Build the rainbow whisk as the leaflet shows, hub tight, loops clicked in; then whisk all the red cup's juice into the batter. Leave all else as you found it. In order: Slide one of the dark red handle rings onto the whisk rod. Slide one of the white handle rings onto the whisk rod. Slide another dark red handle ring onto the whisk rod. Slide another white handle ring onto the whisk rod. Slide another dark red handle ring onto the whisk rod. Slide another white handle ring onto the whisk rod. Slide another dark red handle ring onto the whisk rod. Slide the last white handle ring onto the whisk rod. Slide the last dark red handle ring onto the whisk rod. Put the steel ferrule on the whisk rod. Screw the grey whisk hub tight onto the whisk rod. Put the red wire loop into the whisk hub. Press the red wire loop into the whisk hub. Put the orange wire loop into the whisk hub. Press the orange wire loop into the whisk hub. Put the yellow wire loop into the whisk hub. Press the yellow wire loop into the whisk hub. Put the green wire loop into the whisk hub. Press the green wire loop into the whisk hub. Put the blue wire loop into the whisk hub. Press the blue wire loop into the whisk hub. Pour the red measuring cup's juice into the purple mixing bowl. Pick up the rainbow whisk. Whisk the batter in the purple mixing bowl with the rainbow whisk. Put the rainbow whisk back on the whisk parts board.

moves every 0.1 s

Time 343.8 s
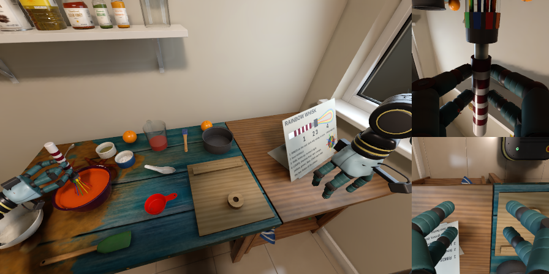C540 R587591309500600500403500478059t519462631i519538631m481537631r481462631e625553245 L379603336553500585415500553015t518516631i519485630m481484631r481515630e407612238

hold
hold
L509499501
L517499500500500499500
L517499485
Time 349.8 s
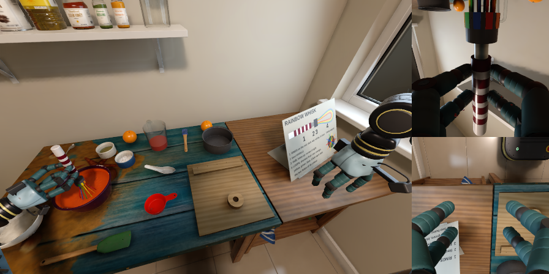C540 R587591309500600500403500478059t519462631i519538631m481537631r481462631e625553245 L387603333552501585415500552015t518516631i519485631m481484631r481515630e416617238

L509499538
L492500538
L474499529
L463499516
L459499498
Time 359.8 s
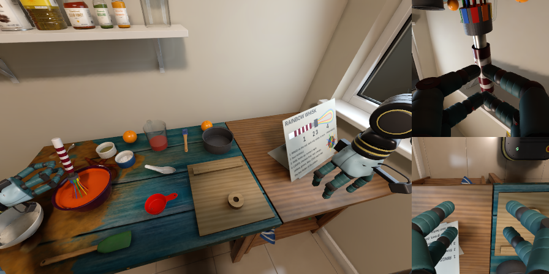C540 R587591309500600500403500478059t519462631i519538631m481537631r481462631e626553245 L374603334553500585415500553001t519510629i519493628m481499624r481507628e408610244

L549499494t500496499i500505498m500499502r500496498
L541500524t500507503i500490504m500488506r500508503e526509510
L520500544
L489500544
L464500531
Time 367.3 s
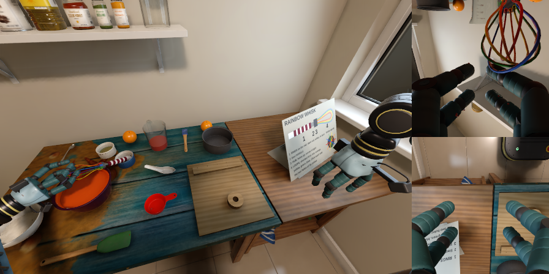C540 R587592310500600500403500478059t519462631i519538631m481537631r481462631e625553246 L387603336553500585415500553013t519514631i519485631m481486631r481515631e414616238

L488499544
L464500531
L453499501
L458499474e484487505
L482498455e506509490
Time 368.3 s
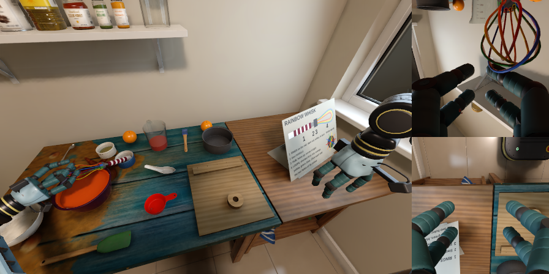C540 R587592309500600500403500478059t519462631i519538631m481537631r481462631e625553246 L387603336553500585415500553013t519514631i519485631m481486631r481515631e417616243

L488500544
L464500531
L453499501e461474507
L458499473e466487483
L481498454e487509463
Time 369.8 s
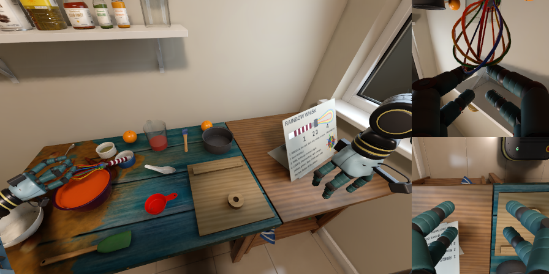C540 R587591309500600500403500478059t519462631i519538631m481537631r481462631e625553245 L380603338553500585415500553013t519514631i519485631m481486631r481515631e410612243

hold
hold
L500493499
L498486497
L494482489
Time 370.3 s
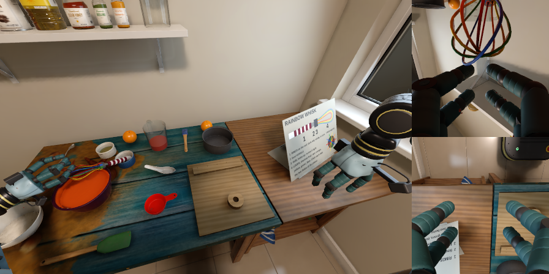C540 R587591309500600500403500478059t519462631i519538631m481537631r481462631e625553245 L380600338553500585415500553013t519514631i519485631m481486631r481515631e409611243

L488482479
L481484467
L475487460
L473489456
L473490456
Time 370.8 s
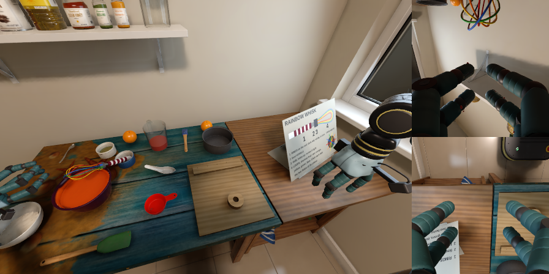C540 R587591309500600500403500478059t519462631i519538631m481537631r481462631e625553245 L370594323553500585415500553013t519514631i519485631m481486631r481515631e405611236

L474490456
L476490458
L479492465
L484494473
L491497484
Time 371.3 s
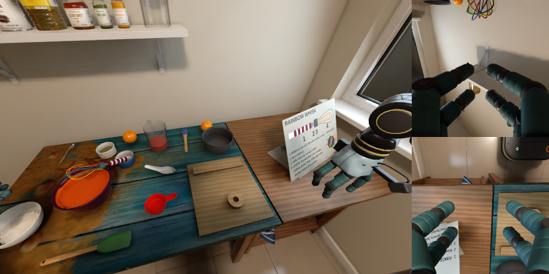C540 R587591309500600500403500478059t519462631i519538631m481537631r481462631e625553246 L361591307553500585415500553013t519514631i519485631m481486631r481515631e400609230

L496498493
hold
hold
hold
B500500501
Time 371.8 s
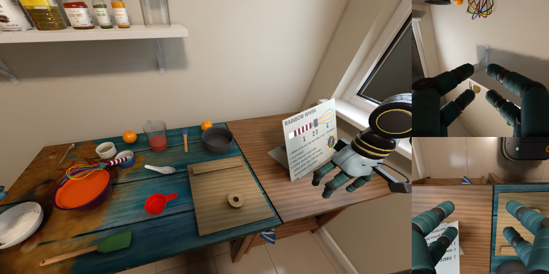C540 R587591309500600500403500478059t519462631i519538631m481537631r481462631e625553245 L360591307553500585415500553013t519514631i519485631m481486631r481515631e399608229

B502502508
B506507521
B510512536
B513516549
B516519560
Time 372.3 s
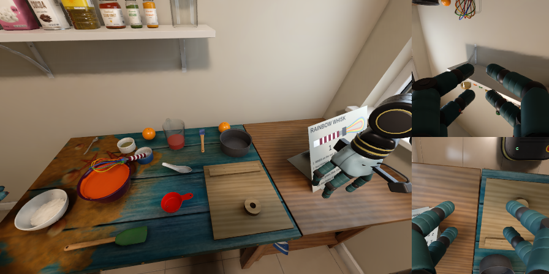C540 R587592309500600500403499478059t519462631i519538631m481537631r481462631e627553242 L360591307553500585415500553013t519514631i519485631m481486631r481515631e400608231

B518521567
B518522571
B518522571
B518521567
B516519560
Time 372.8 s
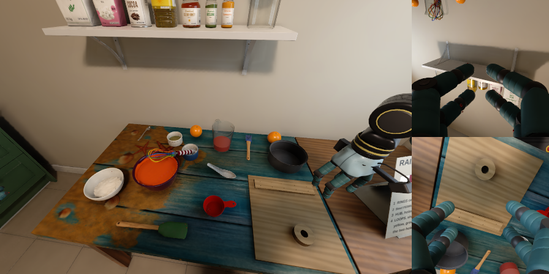C540 R587591309500600500403500478059t519462631i519538631m481537631r481462631e627553242 L360591306553500585415500553013t519514631i519485631m481486631r481515631e401608231

B513516550
B510512538
B506507523
B502503509
hold
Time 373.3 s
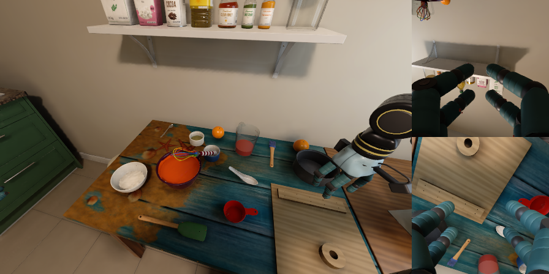C540 R587591309500600500403500478059t519462631i519538631m481537631r481462631e626553245 L361591306553500585415500553013t519514631i519485631m481486631r481515631e400608229

hold
hold
hold
hold
hold
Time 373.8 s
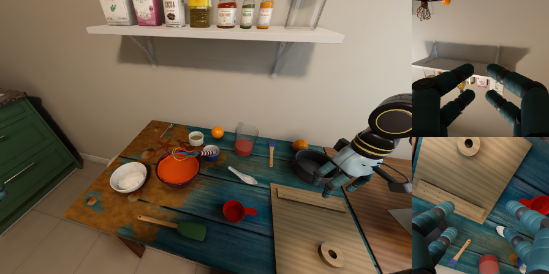C540 R587591309500600500403500478059t519462631i519538631m481537631r481462631e625553245 L360591307553500585415500553013t519514631i519485631m481486631r481515631e399608229

hold
hold
hold
R499500501500501500500t500501500i500499500m500499500r500501500
R492503507499504503500t500512500i500488500m500489500r500512500
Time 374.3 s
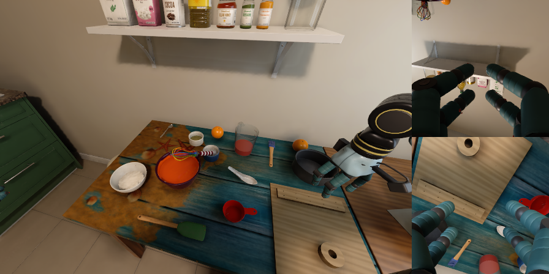C540 R587592310500600500402499478058t519463631i519537631m481537631r481463631e625553246 L360591307553500585415500553013t519514631i519485631m481486631r481515631e399608229

R484506516498509506500t500512498i500482497m500482497r500518497
R472511527497515511500t500503500i500497500m500496500r500503500
R464515537496519514500t500502500i500498500m500498500r500503500
R458518542495523516500t500519495i500474491m500475492r500526491
R455518545494524517500t500503500i500498500m500499501r500502500
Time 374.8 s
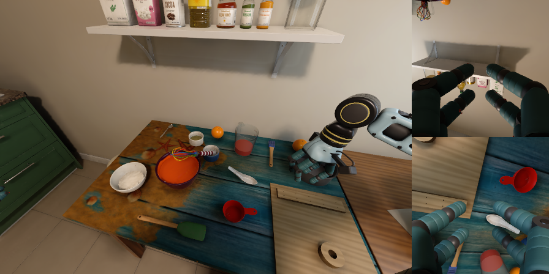C540 R572598324481598495402481505019t519481629i519516628m481517628r481484628e624553261 L360591307553500585415500553013t519514631i519485631m481486631r481515631e399608229

R454518545495525518500t500513497i500481494m500481494r500519494
R454518545495525518500t500492502i500512503m500511503r500488503
R454519545495525518500t500493502i500510503
R453519545495525518500t500491502
R453519546495525518500
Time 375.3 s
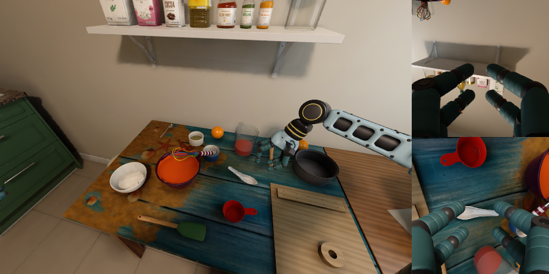C540 R551606345454589498419459542034t519474631i519524631m481524630r481476630e618556279 L360591306553500585415500553013t519514631i519485631m481486631r481515631e399608229

R454519545496526518500m500503501e480510532
R454519545496526518500e480510528
R454518545496526518500
R454518545495526518500
R454519544495525517500
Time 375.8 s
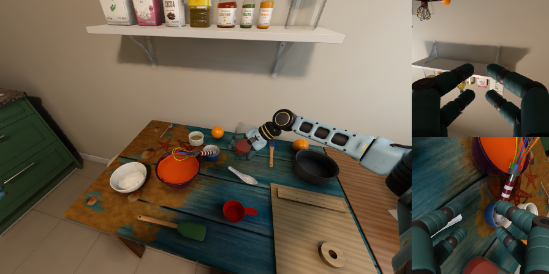C540 R530614365434574512454447571036t519474631i519526631m481526631r481474631e608562293 L360591306553500585415500553013t519514631i519485631m481486631r481515631e399608229

R456521540496522515500
R458523533497517512500
R462524525499512508500
R466525517
R472523511
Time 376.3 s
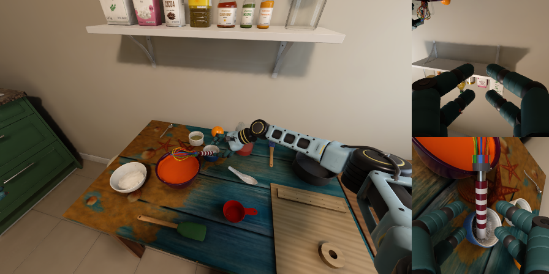C540 R514624378428566523476446581036t519474631i519526631m481526631r481474631e594570303 L360591306553500585415500553013t519514631i519485631m481486631r481515631e399608229

R477520507
R486513504
R494506502
hold
hold
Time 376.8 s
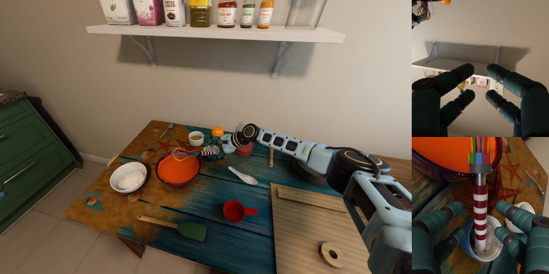C540 R507629380428566524477445580036t519474631i519526631m481526631r481474631e588574305 L360591306553500585415500553013t519514631i519485631m481486631r481515631e399608229

hold
hold
R495504501500500501500e492500504
R490508503499500501500
R486512504
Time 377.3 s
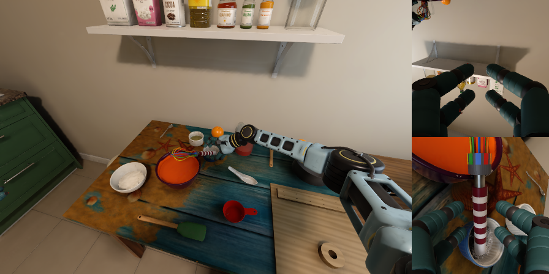C540 R505631381428565524477446581036t519474631i519526631m481526631r481474631e586574306 L360591306553500585415500553013t519514631i519485631m481486631r481515631e399608229

R485513504499499501500
R485513504
R486511504
R491508502500500501500
hold
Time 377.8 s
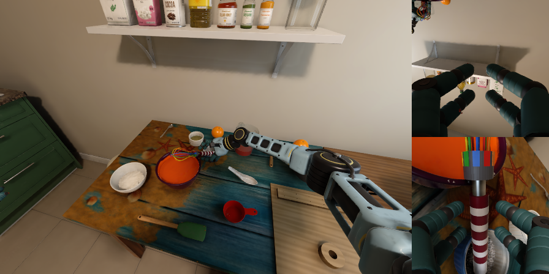C540 R499637383427564522477446581036t519474631i519526631m481526631r481474631e578578308 L360591306553500585415500553013t519514631i519485631m481486631r481515631e399608228

hold
hold
hold
hold
hold
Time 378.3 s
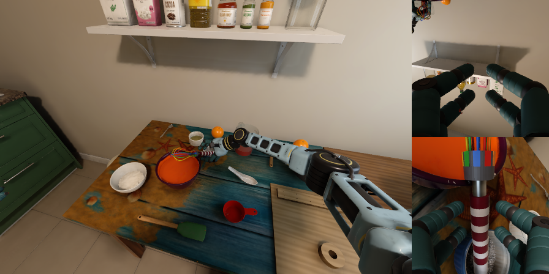C540 R499637383427564522477446581036t519474631i519526631m481526631r481474631e578578308 L360591306553500585415500553013t519514631i519485631m481486631r481515631e399608229

R502499500
hold
hold
R501499499
hold
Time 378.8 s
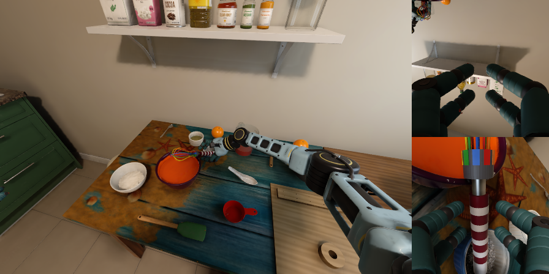C540 R499637383427564522477446581036t519474631i519526631m481526631r481474631e578578308 L360591306553500585415500553013t519514631i519485631m481486631r481515631e399608229

hold
Rt500505500i500495500m500495500r500504500
hold
Ri500495500m500495500
Rt500504500i500495500m500495500r500504500
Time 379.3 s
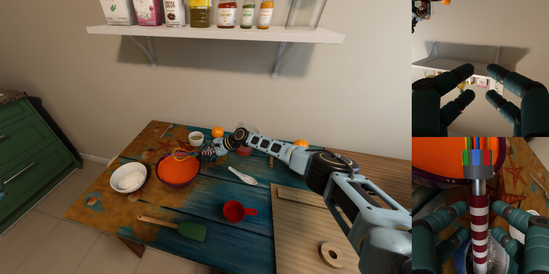C540 R499637383427564522477446581026t519478631i519521631m481521631r481478631e578578308 L360591306553500585415500553013t519514631i519485631m481486631r481515631e399608229

Rt500504500i500495500m500495500r500504500
Rt500504500i500495500m500495500
Rt500504500i500495500m500495500r500504500
Rt500499500i500499500m500495500
Rt500501500i500497499m500498499r500501500
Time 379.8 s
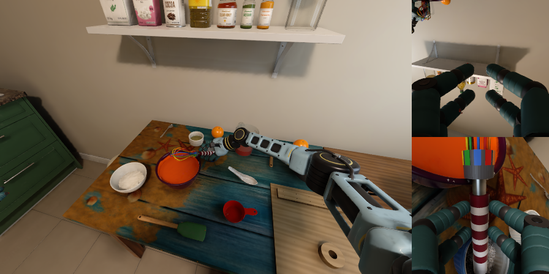C540 R499636383427564522477446581020t519481631i519517632m481517632r481481631e578578308 L360591306553500585415500553013t519514631i519485631m481486631r481515631e399608229

Rt500504498i500492497m500493497r500505498
Rt500508497i500488495m500489495r500510496
Rt500509497i500487495m500488495r500512496
hold
hold
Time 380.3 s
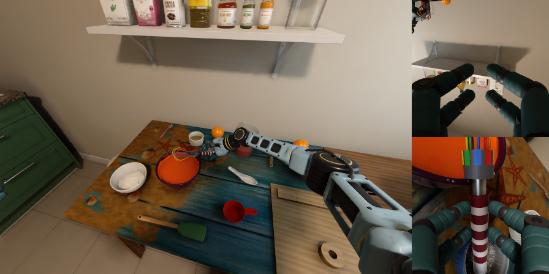C540 R499637383427564522477446581016t519483630i519516631m481515631r481482630e578578308 L360591306553500585415500553013t519514631i519485631m481486631r481515631e399608229

Rt500507498
hold
hold
hold
Rt500504499i500494498m500494498r500505498
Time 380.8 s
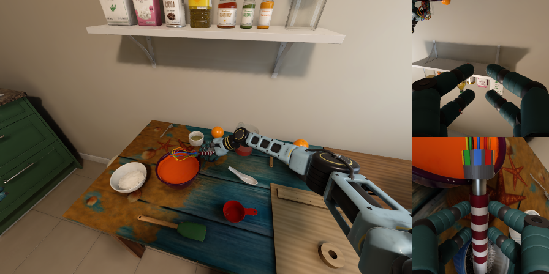C540 R499637383427564522477446581016t519483630i519516631m481515631r481482630e578578308 L360591306553500585415500553013t519514631i519485631m481486631r481515631e399608229

Rt500500499i500501500m500501500r500501500
Rt500498500i500502500m500502500r500498500
Rt500496500i500504500m500504500r500496500
R500499499t500494501i500507500m500507500r500493500
Ri500507500m500507500
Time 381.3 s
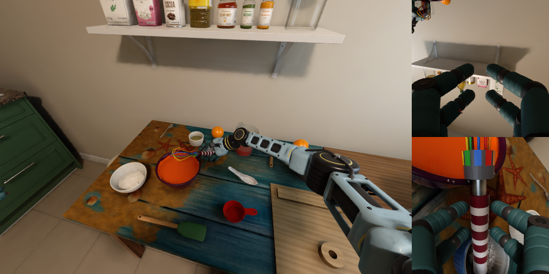C540 R499637383427564522477446581028t519478631i519521631m481521631r481477631e578578308 L360591306553500585415500553013t519514631i519485631m481486631r481515631e399608229

Ri500505500m500505500r500497500
Ri500502500m500502500
hold
hold
hold
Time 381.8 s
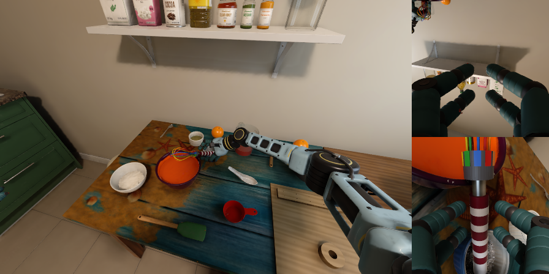C540 R499636383427564522477446581032t519476631i519525631m481524631r481475631e578578308 L360591306553500585415500553013t519514631i519485631m481486631r481515631e399608229

R500500499
hold
R500500499
hold
hold
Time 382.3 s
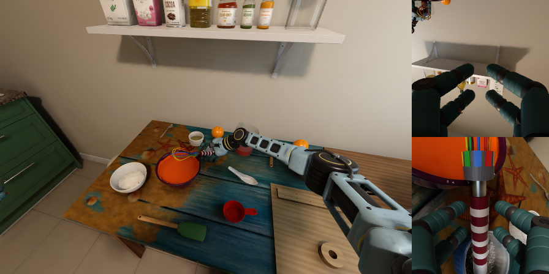C540 R499637383427564522477446581032t519476631i519525631m481524631r481475631e577578308 L360591306553500585415500553013t519514631i519485631m481486631r481515631e399608229

Rt500505500i500495500m500495500r500504501
hold
Rt500505500i500495500m500495500r500504500
Rt500505500i500495500m500495500r500505500
Rt500505500i500495500m500495500r500506500
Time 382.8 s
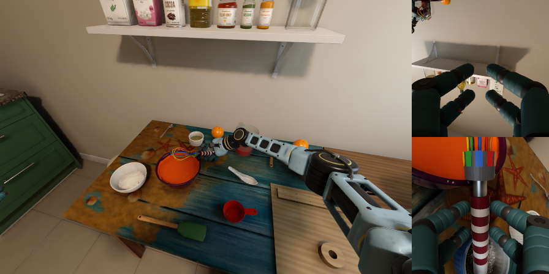C540 R499637383427564522477446581020t519482631i519519631m481518631r481481631e577578308 L360591306553500585415500553013t519514631i519485631m481486631r481515631e399608229

Rt500500499i500495500m500495500
Rt500502499i500498499m500499499r500501499
Rt500505499i500494498m500494498r500506498
Rt500509498i500489496m500489496r500511496
Rt500510497i500487495m500487495r500513495
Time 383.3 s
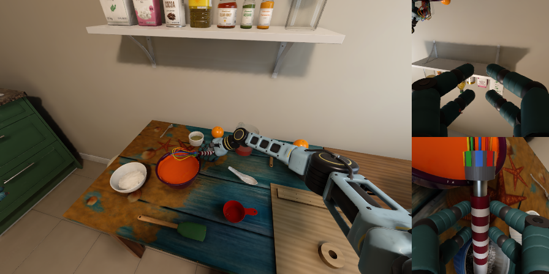C540 R499637383427564522477446581017t519484631i519517631m481517631r481483631e577578308 L360591306553500585415500553013t519514631i519485631m481486631r481515631e399608229

hold
hold
Rt500508497
hold
hold
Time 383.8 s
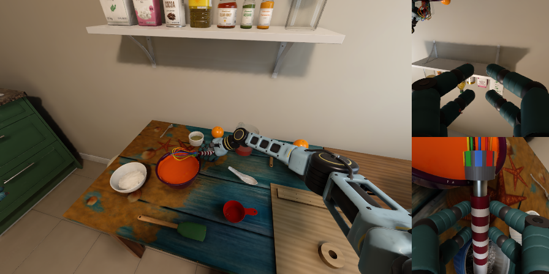C540 R499637383427564522477446581017t519484631i519517631m481516631r481483631e577578308 L360591306553500585415500553013t519514631i519485631m481486631r481515631e399608229

hold
R501493499
R501486499
R501481499
R500479499
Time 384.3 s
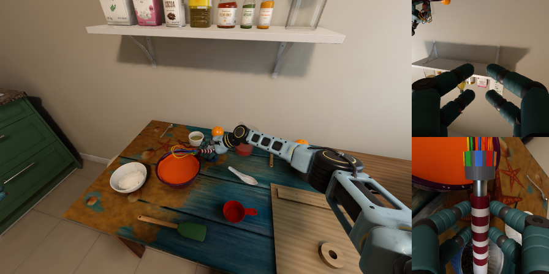C540 R499632383427564522477446581017t519484631i519517631m481516631r481483631e579577308 L360591306553500585415500553013t519514631i519485631m481486631r481515631e399608228

R501479499
R501481499
R501488498
hold
hold
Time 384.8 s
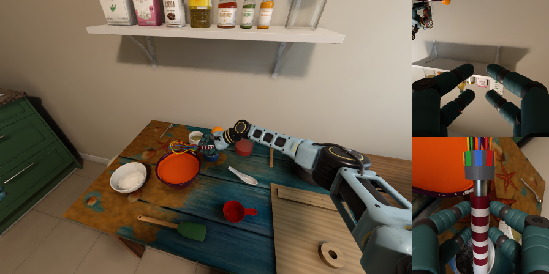C540 R499627383427564522477446581017t519484631i519517631m481516631r481483631e581574309 L360591306553500585415500553013t519514631i519485631m481486631r481515631e399608228

hold
R509496494501503499500
R518493487502507498500
R529490479504511497500e542478485
R536489472505513496500
